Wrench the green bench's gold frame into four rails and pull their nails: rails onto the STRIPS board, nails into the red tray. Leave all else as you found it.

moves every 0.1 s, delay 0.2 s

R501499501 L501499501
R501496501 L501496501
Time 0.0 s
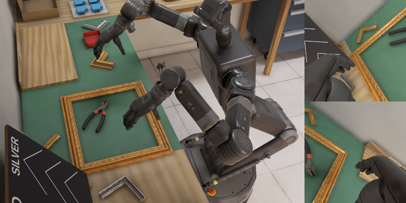C543 R451726568500600500402500478096t515488623i521606624m504606625r487607622l472604602e487707647 L488730472500600500598500522096t515512623i521394624m504394625r487393622l472396602e564722434

R502490502e503493500 L502490501e496498502
R503482502500500501500e505485500 L503482502500500501500e497494503
R503475502e507478500 L503476502e498488504
R502473501e507476499 L502473502e495484506
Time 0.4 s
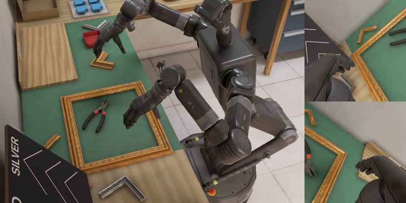C543 R451723568500600500402500478096t515488623i521606624m504606625r487607622l472604602e487706646 L488727472500600500598500522096t515512623i521394624m504394625r487393622l472396602e564722434

R501471501e508474498 L501470501499500500500e495481506
R500475501e507476499 L500474501e497481505
R500480501e506480500 L500480501e499483504
R500483501e505482500 L500482501e500485504
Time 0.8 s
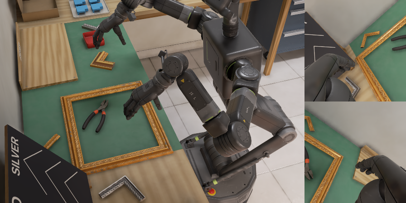C543 R452711568499600500402499478096t515488623i521606624m504606625r487607622l472604602e491695646 L489716472499600500598501522096t515512623i521394624m504394625r487393622l472396602e562715436

R500481501e506480500 L500480501e501483504
R501477501e506477500 L501477501e500481504
R501479501e505478500 L501479502e500483504
R500480501e505479500 L500480501e499483504
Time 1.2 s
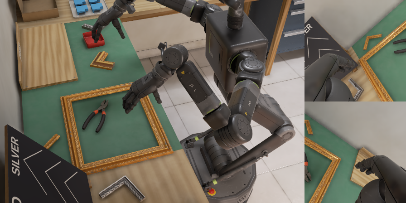C543 R451703568500600500402500478096t515488623i521606624m504606625r487607622l472604602e493686645 L489708472500600500598500522096t515512623i521394624m504394625r487393622l472396602e562708438

R500480501e505479500 L499480501e499483504
R500481501e504480500 L500480501e499484504
R500480501e504479500 L500479501500500500500e498484504
R500481501e503480500 L500481501e498485504
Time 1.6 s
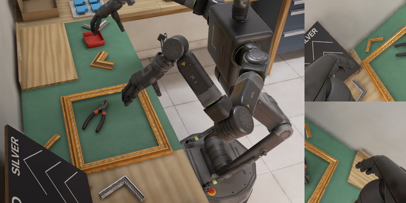C543 R451695568500600500402500478096t515488623i521606624m504606625r487607622l472604602e495677645 L489700472499600500598501522096t515512623i521394624m504394625r487393622l472396602e562700440

R500487501e502483500 L500486501e499489503
Re501491501 L500493501500500499500e499496502
Le497502502
L501500501500500500500
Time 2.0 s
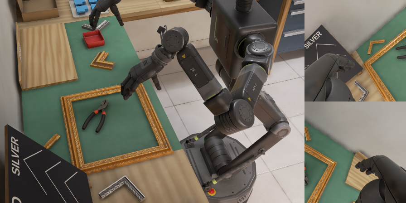C543 R451689568500600501402500478096t515488623i521606624m504606625r487607622l472604602e497669645 L488693472500600500598500522096t515512623i521394624m504394625r487393622l472396602e561694441

L501498501
hold
hold
B505499502
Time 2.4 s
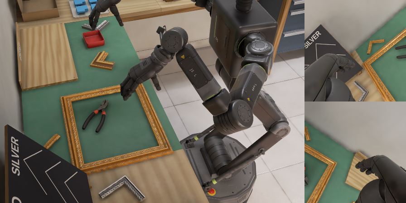C543 R451689568500600500402500478096t515488623i521606624m504606625r487607622l472604602e497668645 L488693472500600500598500522096t515512623i521394624m504394625r487393622l472396602e561695442

B516495506
R498500501500500499500 B529491510
B540488514
B546486516
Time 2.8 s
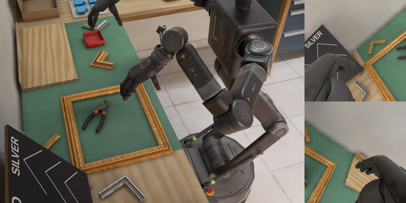C543 R448688567499600500403499477096t515488623i521606624m504606625r487607622l472604602e493668645 L487693471499600500597501523096t515512623i521394624m504394625r487393622l472396602e559695442

B548486517
B545487516
B536490513
B524493509
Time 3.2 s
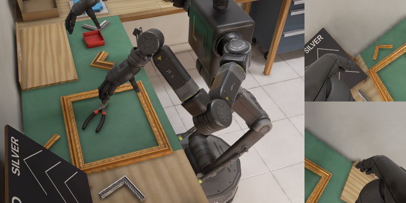C543 R425689562501600500404501472096t515488623i521606624m504606625r487607622l472604602e470668641 L468694467500600500596500528096t515512623i521394624m504394625r487393622l472396602e545695442

B510497504
R506496501
hold
hold
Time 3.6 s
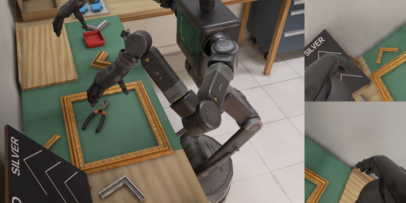C543 R417689558501600500405501470096t515488623i521606624m504606625r487607622l472604602e456668639 L462693465500600500595500530096t515512623i521394624m504394625r487393622l472396602e538695441

hold
hold
hold
hold
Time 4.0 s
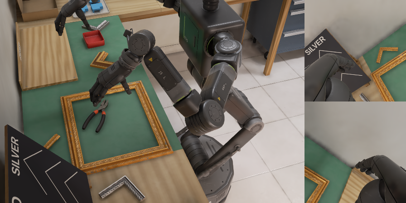C543 R418689558500600501405500470096t515488623i521606624m504606625r487607622l472604602e457668638 L463693465500600500595500530096t515512623i521394624m504394625r487393622l472396602e538695441

hold
hold
hold
hold
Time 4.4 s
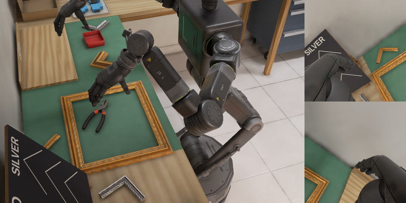C543 R418689558500600501405500470096t515488623i521606624m504606625r487607622l472604602e457668638 L463693465500600500595500530096t515512623i521394624m504394625r487393622l472396602e538695441

R501501499499500499500
R504503497497500497500
R508504494494499495500
R511506492491499492500e500504505
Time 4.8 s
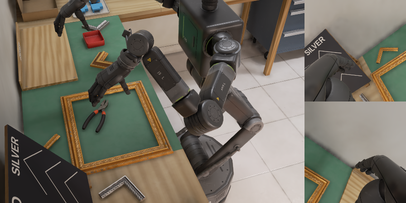C543 R418689558501600500405501470096t515488623i521606624m504606625r487607622l472604602e457668638 L463693465500600500595500530096t515512623i521394624m504394625r487393622l472396602e538695441

R514508489488500489500e500503505
R517508486486500486500e499506504
R520507483484501484500e498511504
R523505481482502481500e498513505
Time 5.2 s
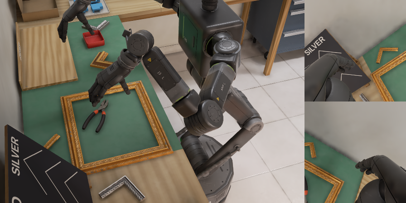C543 R423692552514598486405509469096t515488623i521606624m504606625r487607622l472604602e456670640 L463693465500600500595500530096t515512623i521394624m504394625r487393622l472396602e537695441

R526502481480502477500e499512507
R528498481478504473500e500512510
R529493481477506470500e500515510
R528486482476507467500e500518511
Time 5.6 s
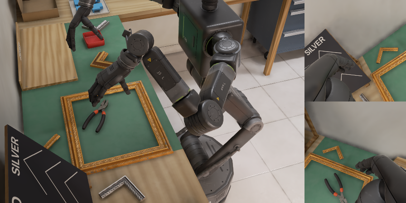C543 R434694543541582460410528466096t515488623i521606624m504606625r487607622l472604602e456675642 L463693465500600500595500530096t515512623i521394624m504394625r487393622l472396602e538695441

R525480485476509462500e500519510
R519473488476510458500e501519511
R513468492476511455500e502519512
R504465497477513451500e503519513
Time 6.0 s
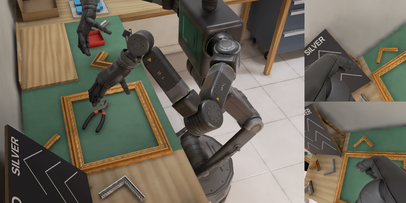C543 R446686534565535432428557461096t515488623i521606624m504606625r487607622l472604602e456681647 L463693465500600500595500530096t515512623i521394624m504394625r487393622l472396602e537695441

R493464503479513448500e504518513
R483465508480513446500e505518514
R472470513481514444500e506518515
R462479518482513441500e507521515
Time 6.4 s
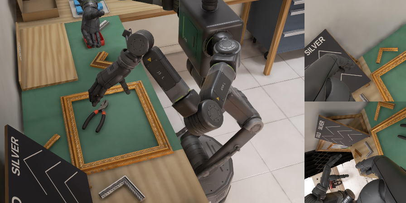C543 R445668532550466421471580447096t515488623i521606624m504606625r487607622l472604602e457689652 L463693465500600500595500530096t515512623i521394624m504394625r487393622l472396602e537695441

R454488523482513439500e508518516
R448501527483513438500
R446515529485512437500
R448528531485511436500
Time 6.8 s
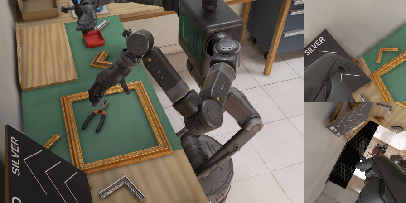C543 R425660540485428432525564427096t515488623i521606624m504606625r487607622l472604602e460696658 L463693465500600500595500530096t515512623i521394624m504394625r487393622l472396602e538695441

R453540533485512437500
R461551532486512438500
R470558531487511440500
R480564530488511442500e511510513
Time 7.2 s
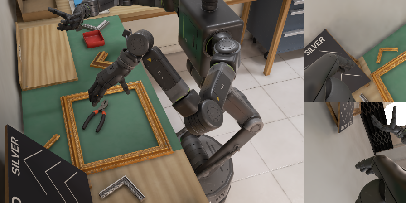C543 R401675555419463454546509412096t515488623i521606624m504606625r487607622l472604602e464703665 L463693465500600500595500530096t515512623i521394624m504394625r487393622l472396602e537695441

R491566529490512444500e511511512
R499563529492512448500
R502558534494513453500
R504555544497516457500
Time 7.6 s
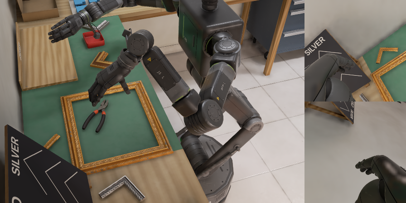C543 R393705568410532470517464408096t515488623i521606624m504606625r487607622l472604602e469707671 L463693465500600500595500530096t515512623i521394624m504394625r487393622l472396602e538695441

R508551553500517461500e517497521
R513547556502517464500
R518542554503516467500
R521534548503514470500
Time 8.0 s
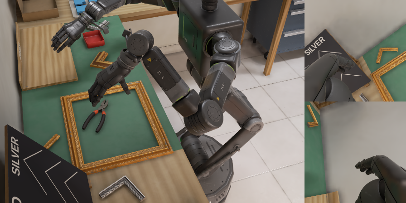C543 R397730587440579486472463412096t515488623i521606624m504606625r487607622l472604602e475707678 L463693465500600500595500530096t515512623i521394624m504394625r487393622l472396602e538695441

R524528542503513473500
R524521536502511477500
R522515529501509481500
R519511523501507484500
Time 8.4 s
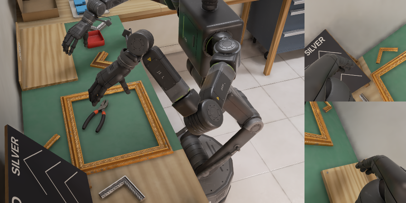C543 R407745608476597497443484419096t515488623i521606624m504606625r487607622l472604602e483704686 L463693465500600500595500530096t515512623i521394624m504394625r487393622l472396602e537695441

R516508517501506488500
R512505512501504492500
R507502506501502495500
R503500503
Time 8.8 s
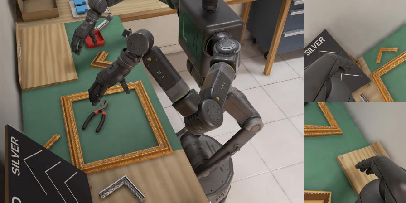C543 R416750617497600499433497426096t515488623i521606624m504606625r487607622l472604602e487701690 L463693465500600500595500530096t515512623i521394624m504394625r487393622l472396602e537695441

R501498500
R501498500500500500500
hold
Rt500502501i500498501m500498500r500498500l500499501 L500501502t500498501i500502501m500502500r500502500l500501501
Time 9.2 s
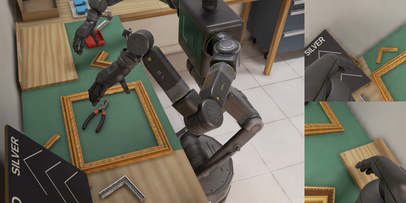C543 R417751618500600500432500426096t515488623i521606624m504606625r487607622l472604602e488701691 L463693465500600500595500530096t515512623i521394624m504394625r487393622l472396602e537695441

Rt500507501i500493501m500492500r500492500l500495503 L494517514500504500500t500496501i500505501m500505500r500505500l500503502
R501498500t500511501i500489501m500488500r500488500l500492504 L487536528500509500500m500505500r500505500
Rt500507500i500494500m500489500r500490500l501492504 L484547536500511500500t500495501i500502501m500501500l500502501
Rt500505500i500496500m500495500r500495500l500498501 L483548537500511500500t500498500m500501500
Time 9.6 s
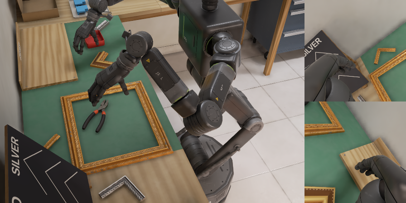C543 R417750618500600500432500426092t515493624i521600626m504601625r488601622l472601604e488701691 L461698469500600500597500526096t515509624i521399625m504397625r488397622l472398603e537696441

Rt500505501i500497500r500498500l500498501 L483547537500512500500
Rt500517501i500491501m500496500l500498501 L483547537500512500500i500501500
Rt500502500i500499500m500499500 L484547536500511501500
Rt500496499 L484547536501511501500
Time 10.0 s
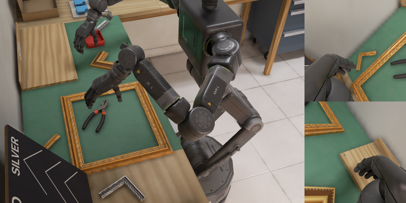C543 R417750618500600500432500426076t515502625i521593626m504593625r488593622l472595607e488701691 L453718485501600500600499509092t515506624i521399626m504399625r488399622l472399604e533707445

L483547536501511501500
L483547536500511500500e487522517
L484547536500511500500e487521518
L484547537500512501500e487522520
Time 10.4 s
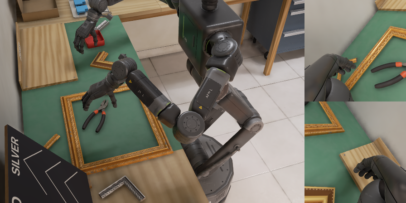C543 R417750618500600500432500426075t515502624i521592626m504592625r488593622l472594607e488701691 L446739500500600500600500493092t515506624i521400626m504399625r488399622l472399604e528718451

L484547536500511501500e487523522
L484545535500511501500e487521523
L490529523
L497511508501503500500
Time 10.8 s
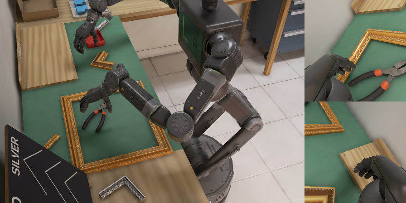C543 R417750618500600500432500426076t515501624i521592626m504592625r488593622l472594607e488701691 L439759516500600500597500477092t515506624i521400626m504399625r488399622l472399604e522727459

hold
hold
hold
hold
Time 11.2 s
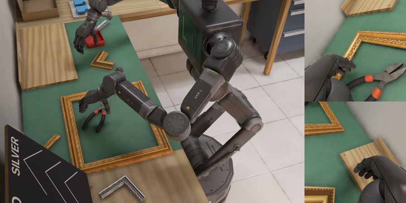C543 R417750618500600500432500426076t515501624i521592626m504592625r488593622l472594607e488701691 L437764520500600500596500472092t515506624i521400626m504399625r488399622l472399604e520730463

R501499499
R502498499 L501498499
hold
hold
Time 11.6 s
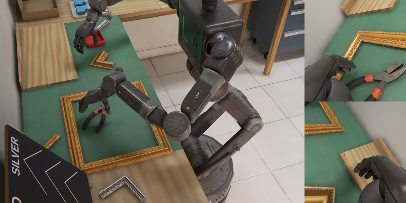C543 R417750618500600500432500426076t515501624i521592626m504592625r488593622l472594607e488701691 L437764520500600500596500472092t515506624i521400626m504399625r488399622l472399604e520730463

L501498499
hold
L501503500
L501514501499500501500
L501522501
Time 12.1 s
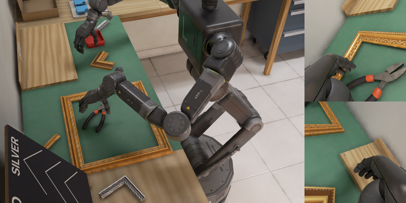C543 R417750618500600500432500426076t515501624i521592626m504592625r488593622l472594607e488701691 L437764520500600500596500472092t515506624i521400626m504399625r488399622l472399604e520730463

L501523500
L501517499
hold
hold
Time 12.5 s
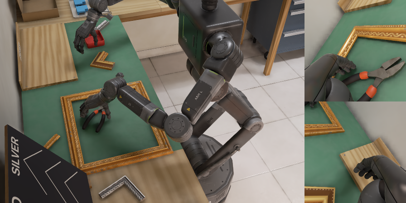C543 R417750618500600500432500426076t515501624i521592626m504592625r488593622l472594607e488701691 L437772520500600499596500472092t515506624i521400626m504399625r488399622l472399604e521733464

hold
Lt500494500i500504500m500505500r500505500
hold
Lt500494500i500503499m500505500r500505500
Lt499494500i500503499m500505500r500505500
Lt499494500i500504500m500505500r500505500
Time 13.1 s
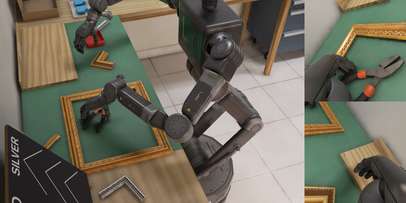C543 R417750618500600500432500426076t515501624i521592626m504592625r488593622l472594607e488701691 L437774520500600499596500472084t516502624i521403626m504402625r488403622l472399604e522734465

Lt500494500i500506500m500505500r500505500
Lt500494500i500506500m500505500r500505500l500497498
Lt500495500i500506500m500505500r500501500
Lt500501500i500506500m500505500r500499500
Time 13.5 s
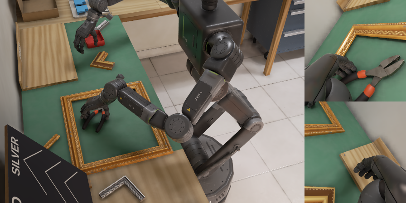C543 R417750618500600500432500426076t515501624i521592626m504592625r488593622l472594607e488701691 L437774520500600499596500472072t515495624i521408625m504408625r488408621l472399604e522734465

Lt500501500i500506500m500505500
Li500506500m500501500
Lt500492500i500503500m500501500r500501500
Lt501475498i500510500m500505500r500503500l500500501
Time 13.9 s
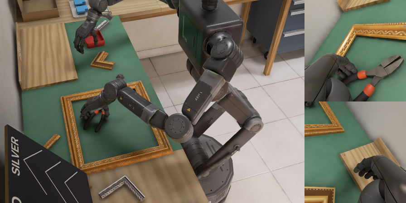C543 R417750618500600500432500426076t515501624i521592626m504592625r488593622l472594607e488701691 L437774520500600499596500472064t515494624i521416625m504413625r488409621l472396602e522734465

Lt503461492i500519498m500509499r500505500l500501501
Lt504461489i500522496m500510498r500506500
Lt504460488i499528494m500514497r500506500l500502501
Li499529494m500516497r500506500l500502501
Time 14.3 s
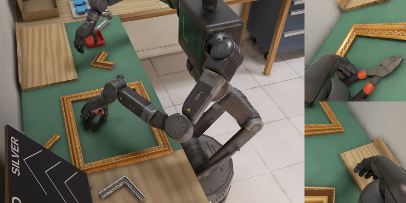C543 R417750618500600500432500426076t515501624i521592626m504592625r488593622l472594607e488701691 L437773520500600499596500472054t515486624i521418626m504415625r488412621l472396603e522734465

Ll500503501
L501500499t503460487l500503502
L501497499m501514498r501505500l500503502
L501490499
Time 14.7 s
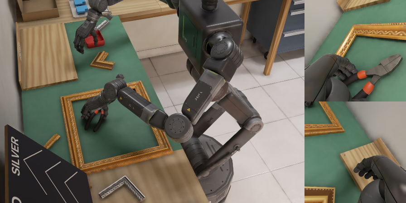C543 R417750618500600500432500426076t515501624i521592626m504592625r488593622l472594607e488701691 L437773520500600499596500472053t516485625i521419626m504416625r487414622l472402605e522734465

L501480499
L501471500l500503501
L501472500
L501483500l500503501
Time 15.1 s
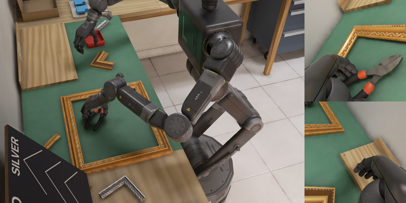C543 R417750618500600500432500426076t515501624i521592626m504592625r488593622l472594607e488701691 L437770520500600499596500472053t516486625i521419626m504417625r488415622l473406608e521733464

hold
hold
L501498499
L502497490500497500500
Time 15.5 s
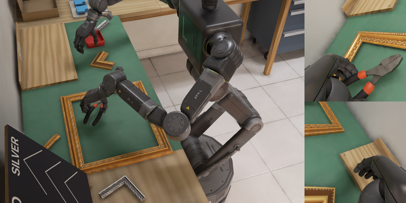C543 R417750618500600500432500426076t515501624i521592626m504592625r488593622l472594607e488701691 L437763520500600499596500472053t516486625i521419626m504417625r488415622l473413610e520730464

L504495470500490500500
L505494453500485500500
L506495447500484500500e520492480
L505495447500483500500e520491482
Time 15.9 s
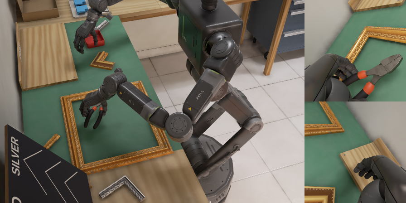C543 R417750618500600500432500426076t515501624i521592626m504592625r488593622l472594607e488701691 L437763513500600499598500481053t516486625i521419626m504417625r488415622l473413610e522730462

L505494449500483500500e518492484
L504498456500485500500
L504508468499490500500
L503516481499494500500
